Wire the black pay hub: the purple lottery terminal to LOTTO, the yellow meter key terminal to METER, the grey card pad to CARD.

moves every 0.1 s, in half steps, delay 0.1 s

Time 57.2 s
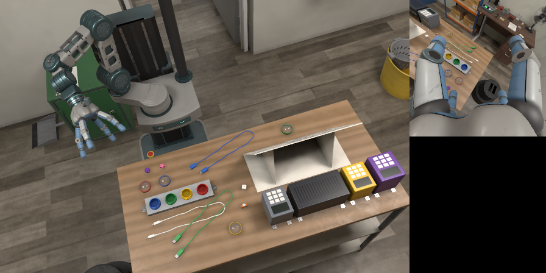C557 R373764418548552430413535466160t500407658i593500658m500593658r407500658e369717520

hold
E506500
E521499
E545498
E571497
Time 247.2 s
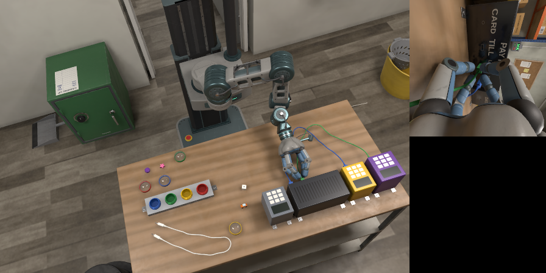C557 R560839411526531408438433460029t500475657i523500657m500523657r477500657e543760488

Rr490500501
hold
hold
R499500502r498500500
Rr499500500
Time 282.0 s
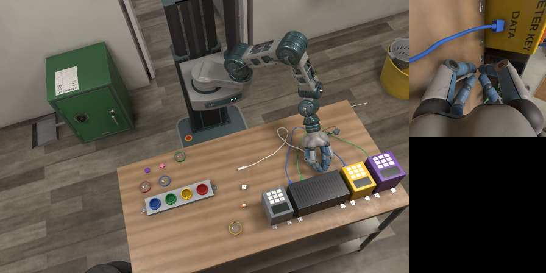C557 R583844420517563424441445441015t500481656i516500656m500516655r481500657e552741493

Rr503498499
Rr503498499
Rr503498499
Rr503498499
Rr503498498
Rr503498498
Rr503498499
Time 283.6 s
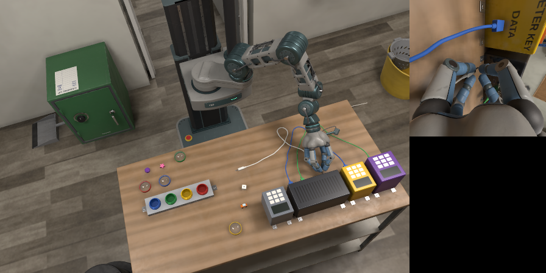C557 R583844420517563424441445441018t500480657i517500656m500517655r480500657e552741493

Rt500496500r496500500
Ri501500500m500501500r496500500
Rt500496501r496500501
R499500502r496500501
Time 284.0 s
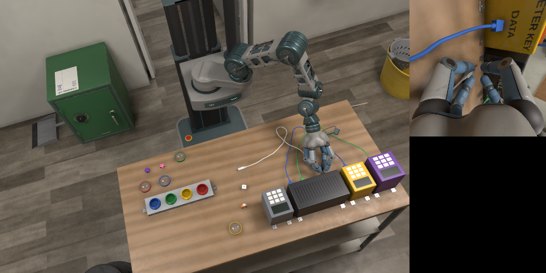C557 R583844420517563424441445441025t500477655i521500656m500521655r477500656e552741493

R499498502498500499500t500496501
R498502506494498498500t500496501r496500501
R496504509490496498500t500497501r497500501
hold
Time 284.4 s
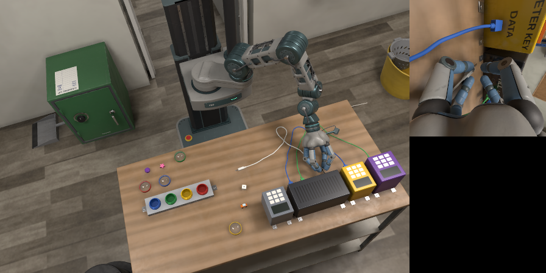C557 R583843420518561423441444442028t500475656i521500656m500521655r475500656e552741494

R498504506
R499504502500500500500t500498502r497500502
hold
hold
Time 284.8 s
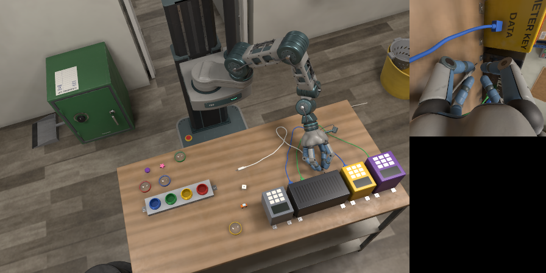C557 R582843421519559421441443443027t500475656i521500656m500521655r475500656e553742495

R500504500500492500500
R497504501500480500500
R497502501502472501500
R496502499502468501500
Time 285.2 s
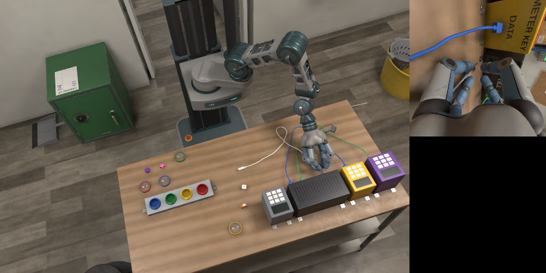C557 R583843421524558423445442439027t500475657i521500656m500521655r475500657e552741493

R496504499500468500500t500498500r498500501
R496506499500468500500
R497506501500476500500
hold
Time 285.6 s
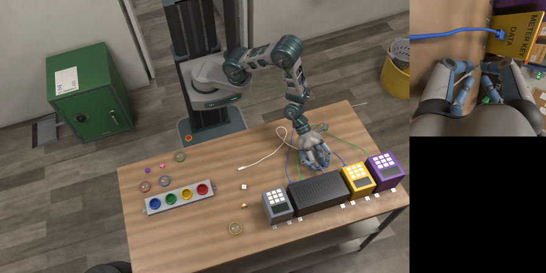C557 R583843421541559430460442429027t500475657i521500656m500521655r476500657e546738485

hold
R500506500502498501500t500496502i503500502m500503502r498500502
R501510498502492501500t500508501i499500502m500499502r503500501
R499514497502488501500r504500500
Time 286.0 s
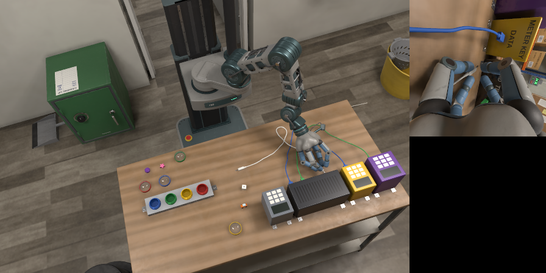C557 R582843422544558432464442427027t500476656i522500656m500522656r476500657e544737482

R500514496500490500500t500504500i496500500m500496500r504500500
Rt500497500i495500500m500495500r497500501
R501510498t500501499i498500499m500499499r499500500
Rt500504499i495500498m500495498r504500499
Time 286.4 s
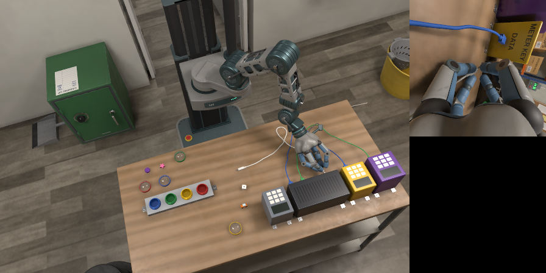C557 R583844421548558435468442425018t500482657i519500657m500519657r482500656e542737479

R500510500t500507498i492500496m500492496r508500497
Ri492500496m500492496
Ri495500497
R500508500m500498499
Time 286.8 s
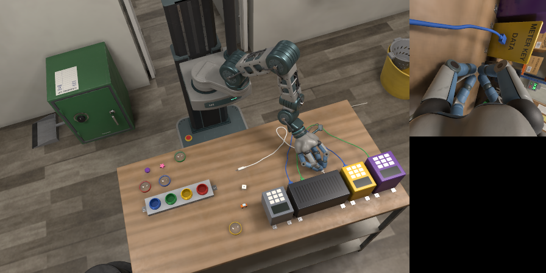C557 R582844421548558435468442425010t500483657i512500654m500512654r482500656e542737478

R500498500
R500484500
R499456504
R496436505t500504499i502500501m500502501r506500498
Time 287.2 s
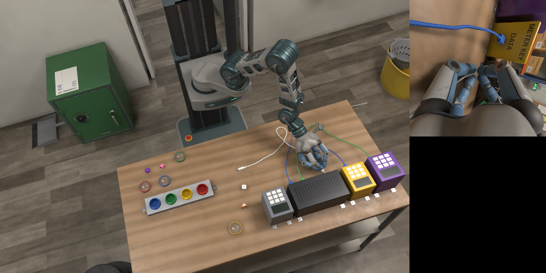C557 R582842421548559435468442425010t500483657i511500653m500512654r482500657e541736479

R497452503t500502499i505500502m500504502r503500499
R498480499i504500502
R500498500r504500498
hold
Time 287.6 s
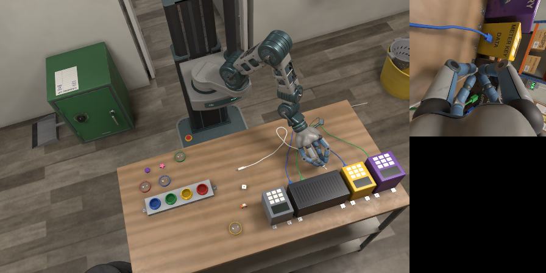C557 R582834422548559435468442425014t500482657i515500655m500515655r481500657e535729483

hold
R503478497500498500500
R505454493500492500500
R505436487500482500500
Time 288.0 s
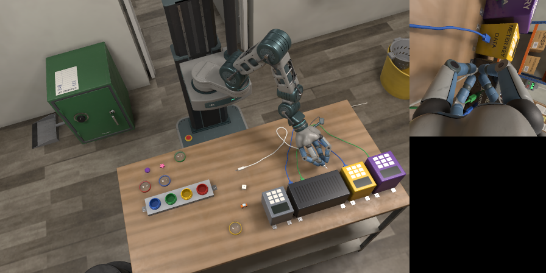C557 R583831422549559435469442424014t500482657i516500656m500515655r481500657e534728483

R507432481502472501500r505500498
R515436478503466499500i499500499m500499499r506500497
R523442475501462498500t500504499i497500499m500498499r507500497
R533456464500462500500t500505498i497500498m500497498r508500496
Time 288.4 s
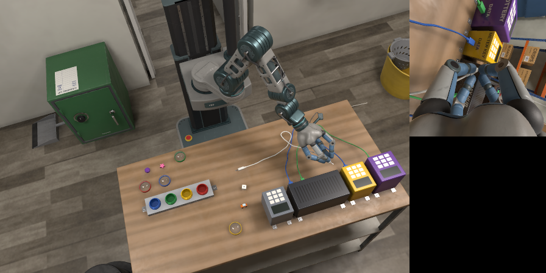C557 R585818418560559446484443419014t500482657i515500655m500515655r481500657e517720481

R543472457500466500500t500506497i496500498m500497498r509500496
R546494460501476498500t500506497i496500498m500496498r510500495
R544510470501488498500
R536518480i498500499m500498499
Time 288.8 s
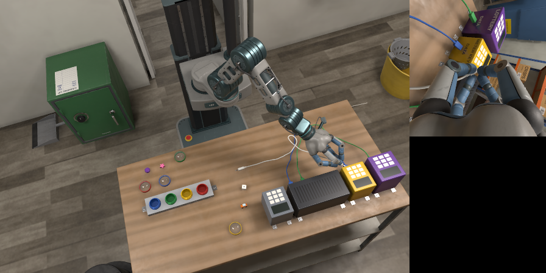C557 R594814411570559460501443418010t500483657i512500653m500512653r482500656e511722471

R525518486
R513516490t500504498i501500500m500500501r508500496
R504514495t500502499i503500502m500503502r504500498
R500508500i504500502m500504502r503500499
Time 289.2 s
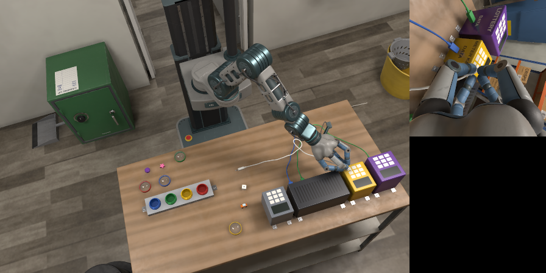C557 R599817408570559460501443418011t500483657i512500654m500512654r482500656e515726466

hold
hold
Rt500502499
hold
R500504500
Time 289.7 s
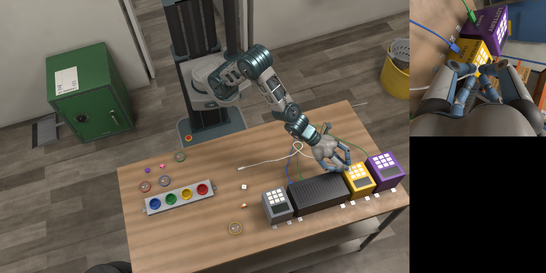C557 R598818408570559460501443418014t500483657i515500655m500516655r481500657e516727466

R500506500
R499510502
R499512502
R499514502
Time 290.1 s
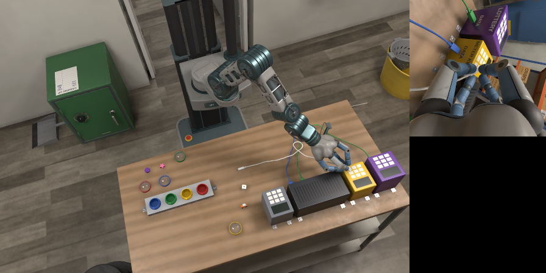C557 R599818408571558460501443418014t500483657i515500655m500516655r481500657e516727466

hold
Rt500501500r504501498
Ri499500500m500499500r505501498
Rr505501498
Rr505501498
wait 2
R500506500i502500500m500501500r504501498
R500500500m500502500r503501498
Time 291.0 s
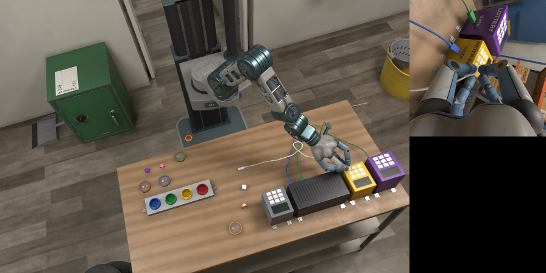C557 R599818408571558460501442418012t500484656i515500655m500515655r481500656e516727465

R499500502r503501499
R500500504t500501500i501500501r503501499
R500504504t500501500i501500501m500501501r503501499
R501508503r503501499
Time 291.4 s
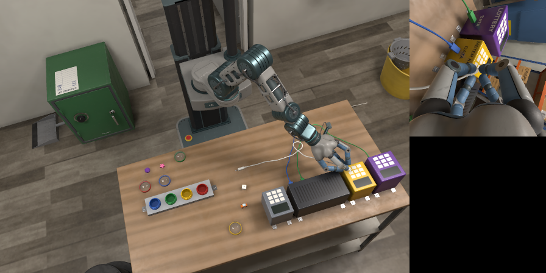C557 R598818409570559460501443418015t500483657i516500655m500517655r481500656e516727466

R500510500r503501499
R500512500r502501499
Rr502501500
Rr502501500
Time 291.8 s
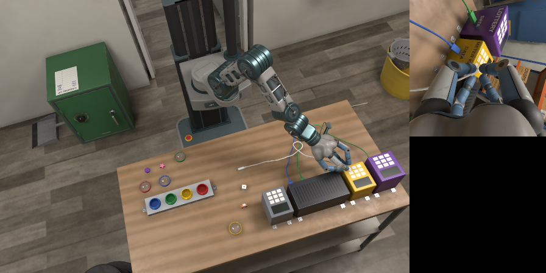C557 R599819409571558460501442418016t500483657i517500656m500517656r481500656e516727466

Rr501501500
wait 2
Rt500503498i496500498m500496498r506501497
Rt500506497i492500496m500492496r511501495
Rt500507497i492500496m500492496r511501495
Rr510501495
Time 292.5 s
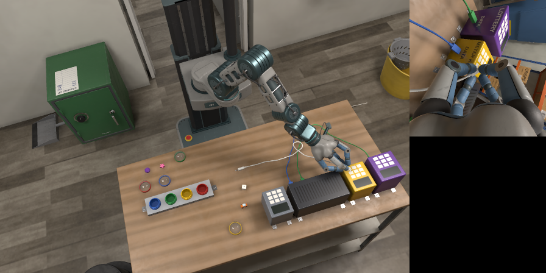C557 R599819409571558460501443418012t500483657i514500655m500514655r482500656e516727466

R500504500r510501495
R500500500
R500494500
R499488504
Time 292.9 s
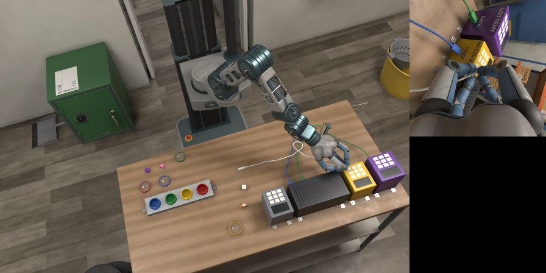C557 R598819409570559460501443418009t500483657i511500653m500511653r482500656e516727466

R493486523t500504498i501500500m500501500r507501497
R487488544500504500500t500502499i504500502m500504502r503501499
R484492556500518500500r504501499
R481496559500530500500i502500501m500502501r505501498
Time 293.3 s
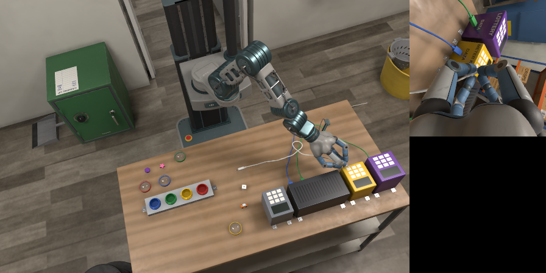C557 R597817413570559459500443418011t500483657i513500654m500513654r481500656e515724470

R478502556500534500500t500504499i499500500m500499500r507501497
R473508547500536500500t500505498i498500499m500498499r508501496
R470516538497538501500t500506497i497500498m500497498r509501495
R469520531497538501500t500506497i496500498m500496498r510501495
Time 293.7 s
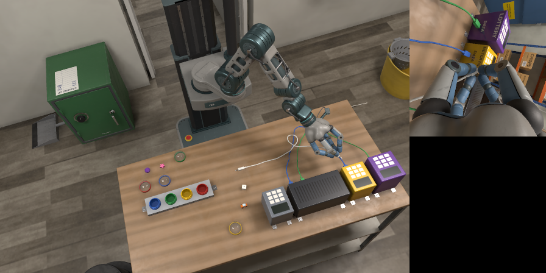C557 R592817424560559446482444419012t500483657i514500655m500514655r481500657e520720485

R468526522499538502500t500507497i496500498m500496498r511501495
R465530512500538500500r511501495
R467538502498538499500t500506497r511501495
R472544494497536501500r511501495
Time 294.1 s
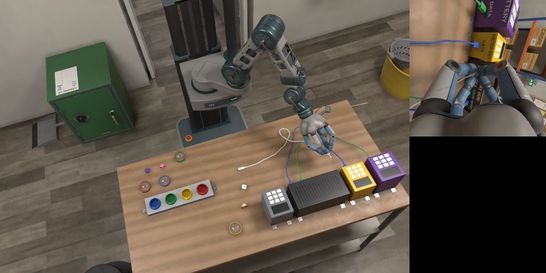C557 R585822429543559432462443427009t500483657i511500653m500512653r482500656e531722496

R482548476499530502500r511501495
R493546463500522500500r511501495
R501538460500514500500t500505498i499500500m500499500r509501496
R505528465t500506497i498500499m500498499r510501495
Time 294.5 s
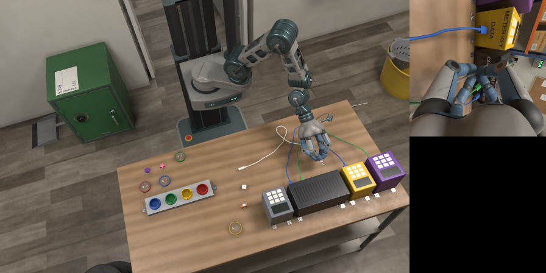C557 R581832424528559424448443436009t500483657i511500653m500511653r482500656e544730496

R504514480r511501495
Rt500505498i499500499m500499499r509501496
Rt500502499i503500501m500503501r505502498
Ri504500502m500504502r504501499
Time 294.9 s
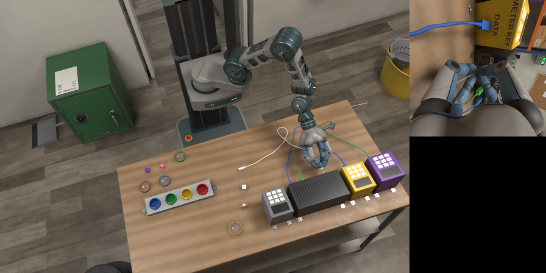C557 R581835420526559423447443438009t500483657i511500653m500512654r482500656e546734492

Rr505501498
R504502495r505501498
R512504485r505501497
R514506480503500499500t500502499r505502497
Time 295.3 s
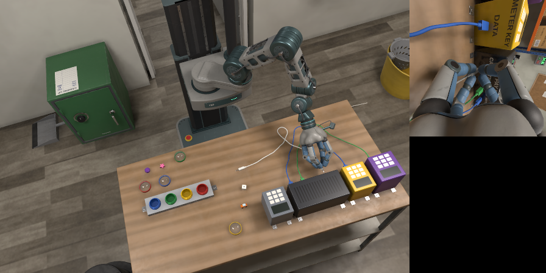C557 R582835419526559423447443438014t500483657i515500655m500515655r481500657e546734492

R512504481r505502498
R506502485r505501498
R504500489r505501498
R504500491r505501498
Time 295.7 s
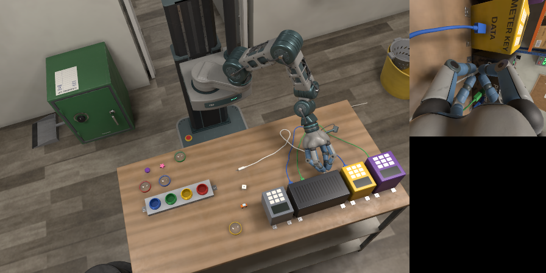C557 R584836416526559424446444437014t500482657i515500655m500515655r481500656e546736489

R504498491r505501498
R502500490r505501498
R503500488r505502498
R502500490r505502498
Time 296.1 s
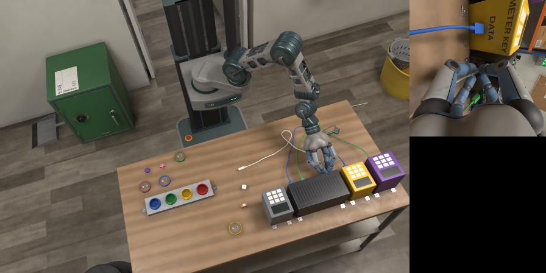C557 R585836414526559424446444437014t500482657i515500655m500515655r481500656e546736488

R501498492t500504498i499500499m500499499r506502497
Rt500503499i501500500m500500499r505502498
Rt500503499i499500500m500499500r506502498
Rt500504498i498500499m500498499r507502497
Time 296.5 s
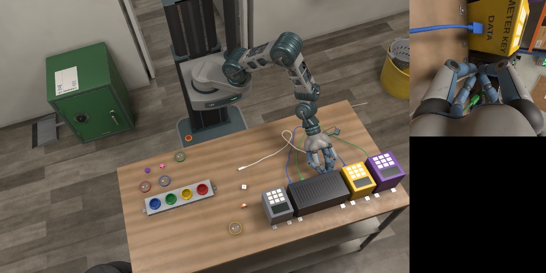C557 R585836413527560424446444437013t500482657i515500655m500515655r481500656e546736487

Rt500507497i493500497m500494497r512502495
R500500494t500515493i484500491m500484491r522502488
R502500490t500522487i474500482m500474482r533501478
R501500486t500524485i474500480m500474480r535501474
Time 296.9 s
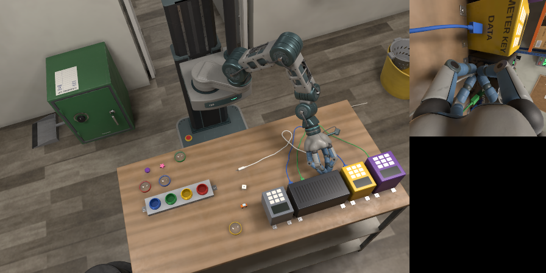C557 R585836413526560424446444437008t500484657i510500653m500510653r482500656e546736487

R500502483t500522486i477500482m500477482r533501476
R500500483t500520488i478500484m500478484r532501478
R502500479i478500483r532501477
R502498477t500521487i477500482m500477483r533501476
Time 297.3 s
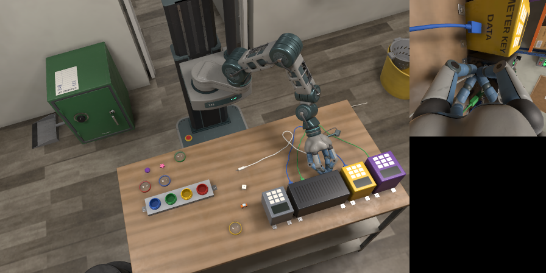C557 R585836411527560424447444437005t500485656i509500652m500509652r483500655e545736486

R503498475r533502476
R502500479r533502476
R502498479t500522487i476500482m500476482r534502476
Rt500524485i475500481m500475481
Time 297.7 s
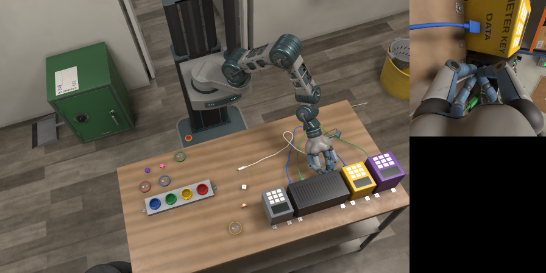C557 R586837410527560425447444436005t500485656i508500652m500509652r483500655e545737485

R500498478496502499500i474500480m500475480r535500475
hold
hold
R500500489t500513493i486500491m500486491r519500489
R500502500494502498500t500501500i501500500m500500501r499500500
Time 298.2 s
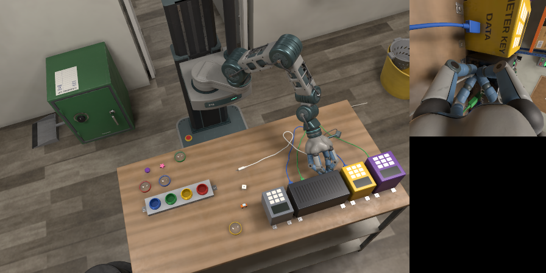C557 R586837410526560425447444436005t500485656i508500652m500509652r483500655e545737485

R498506510486504497500t500498500i502500500m500502500r498500500
R495512517477504493500t500498500i502500500m500502500r498500500
R492518525472504494500m500501499
R491516529471504493500i500500499
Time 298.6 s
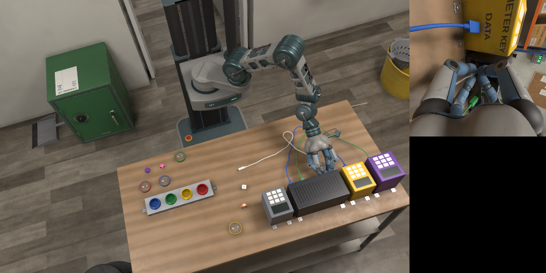C557 R585837411526553419444440443011t500482656i512500653m500512653r480500656e550741488

R493514529471506493500t500500499
R495512528471506491500r502500499
R497508518481502495500t500498500i505500502m500504502r500500501
Rt500497501i507500503m500507503r498500501
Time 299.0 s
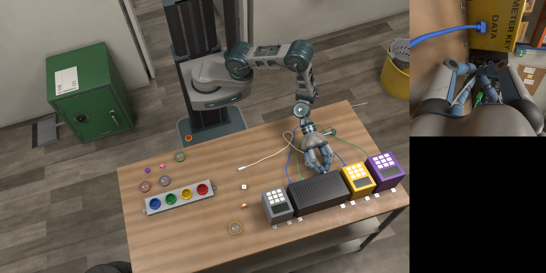C557 R584840416526535410439434457012t500482656i512500652m500512653r480500656e561756496

Rt500497502i508500504m500508504r497500502
Ri506500503m500506503
R500500500t500498501i504500502m500504502
R497500501t500510500i491500501m500492501r510500500
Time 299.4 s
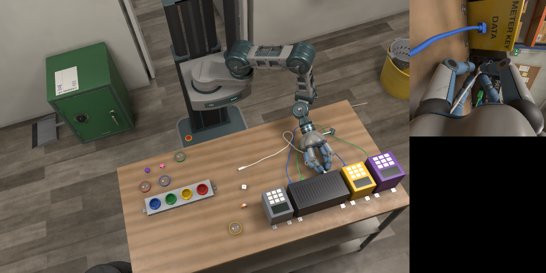C557 R584840417526531409438433459023t500478657i520500656m500520656r478500657e563759497

R498498506t500507497i491500496m500491496r510500496
Rt500504500i497500500m500497500r504500500
R500498504t500504501i497500501m500497501r503500501
R500500500500502500500t500502501i500500502m500500502
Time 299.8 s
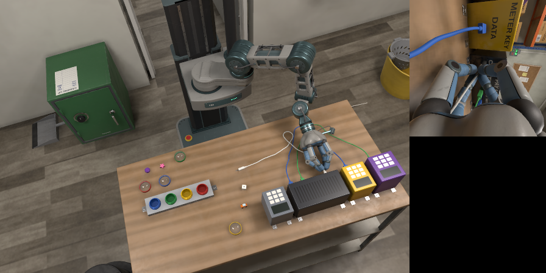C557 R584840418526531409438433459010t500485656i514500655m500514655r485500656e563759498

Rt500503500i497500501m500497501r503500501
R501500498t500510495i486500493m500486493r515500492
R500500496t500501500i499500500m500499500r502500499
R499500491t500504498i494500497m500493497r508500496
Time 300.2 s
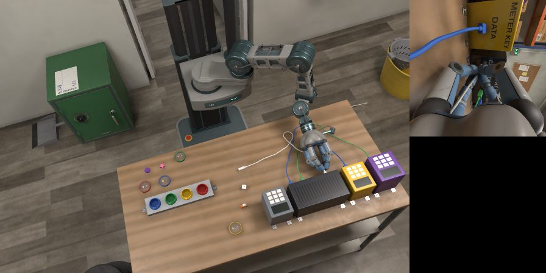C557 R584840418526531408438433460004t500489657i511500657m500512657r488500657e563759498

R499500487
R500500483
R501498481t500504498i493500496m500493496r508500496
R501498475t500505498i492500496m500492496r510500496
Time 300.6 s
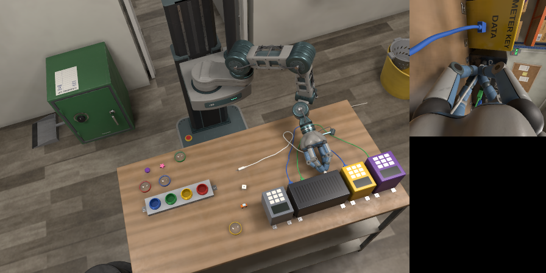C557 R584840417526531408438433460002t500490656i510500656m500510656r489500657e563759497

R502500468t500506497i491500495m500491495r511500494
R501500464t500507497i490500495m500490495r512500494
R503500460t500507496i489500494m500489494r513500493
R503500458t500508496i488500493m500488493r514500492
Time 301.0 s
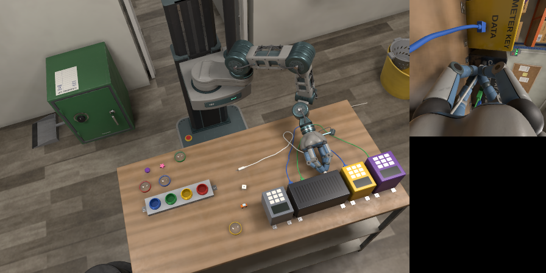C557 R584840416526532409439432459001t500490656i510500656m500510656r489500657e562759496

Rt500509496i487500493m500487493r515500492
Rt500510495i486500492m500486492r516500490
Ri485500492m500484492r517500490
Rt500511495i484500491m500483491r519500489
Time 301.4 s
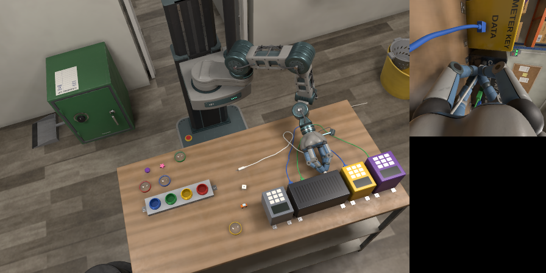C557 R584840416526532409439432459001t500490656i510500655m500510655r490500657e562759496

R503500460t500512494i482500490m500482490r520500488
R500500472i481500489m500481489r521500487
R500500485t500513493i480500488m500480488r522500486
R500500494t500514492i479500487m500479487r523500485
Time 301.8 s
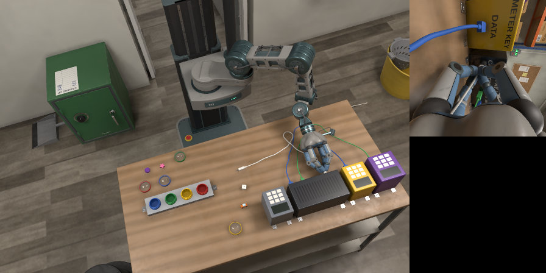C557 R584840416526531409438433459001t500490656i510500655m500510655r490500657e562759496

R500500500t500515492i478500486m500478486r524500485
R500500500i477500485m500477485r525500483
R500500500t500516491i476500484m500476484r526500483
R500500500500500500500i477500485m500477485r525500483
Rt500515492r524500484
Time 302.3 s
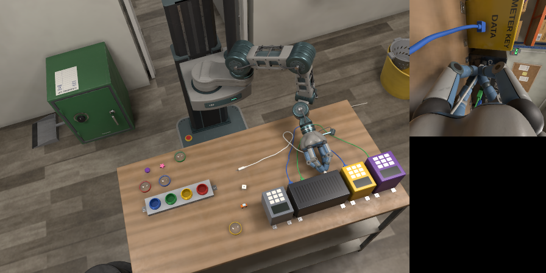C557 R583840417525531408438433460001t500490656i510500656m500510656r490500657e563759497

Ri478500486m500478486
Rt500512493i482500488m500482488r520500486
R501500498t500499498i496500496m500496496r505500495
R501498498t500485501i514500501m500514501r487500500
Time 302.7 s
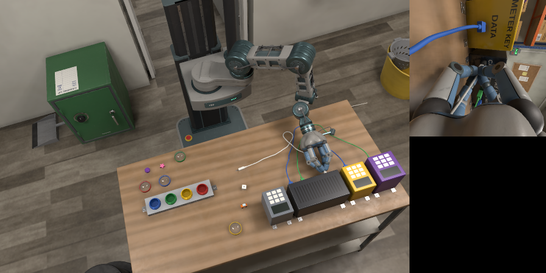C557 R583840417526531408438433460001t500490656i510500655m500510656r490500657e563759497

R500496500t500481502i520500502m500520502r481500501
R499496504t500483502i520500503m500520503r479500502
R497498503t500493501i511500502m500511502r489500501
R494494510m500504500r496500500
